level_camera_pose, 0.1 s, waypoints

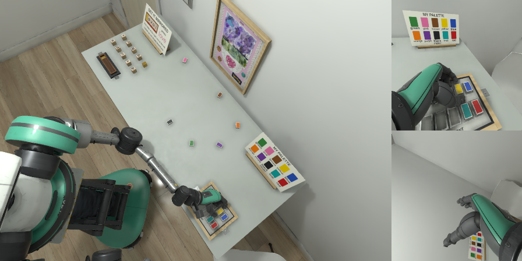R -40 446 -141, 75 -17 64, 66 13 -74, 96, tips 15 -12 123, 21 106 124, 4 106 125, -13 107 122, -28 104 102. L 133 977 -11, 38 75 -54, -81 0 -58, 25, tips 15 -19 125, 15 -75 125, 6 -43 74, -10 -41 64, -22 -40 59. Base. Camera 1004, 3 94 35, 100 -3 0
R490611215575483564566513426096t500500500i500500500m500500500r500500500l500500500 L533744247538575446419500442025t500500500i500500500m500500500r500500500l500500500 B500500500

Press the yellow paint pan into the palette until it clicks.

L530740245533575442419491442025m499500500r500501502l501501501 B500500499
